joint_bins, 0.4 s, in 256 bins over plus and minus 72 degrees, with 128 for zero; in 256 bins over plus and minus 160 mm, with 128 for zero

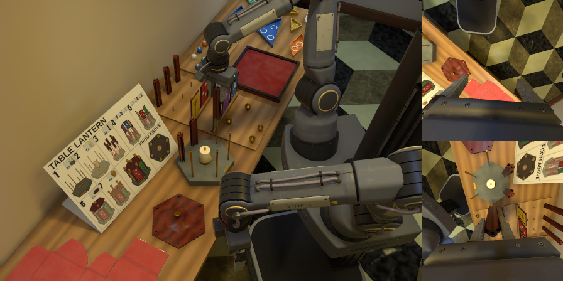R joints -8 3 -11 111 -21 67 139, 365 -285 1096, 0 0 -100, 74 -68 0, 31. L joints -10 15 -2 96 -20 73 15, 435 222 1124, 0 0 -100, 0 100 0, 110. Torso joints 575. Base. Camera 556 573 1987, -12 -60 -79, -98 20 0

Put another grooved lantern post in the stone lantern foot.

129 129 128 130 128 125 128 50 128 128 128 128 128 128 128 255 128 128 128 128
